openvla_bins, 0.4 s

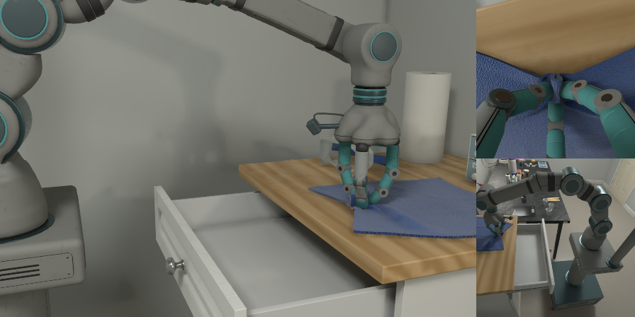R 240 74 946, 0 97 24, 38 -22 90, 9, tips 0 -13 180, 12 7 181, -13 8 180. Camera 1219, 0 -97 -24

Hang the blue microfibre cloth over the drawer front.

126 122 127 128 128 128 17 128 144 119 112 119 114 147 117 113
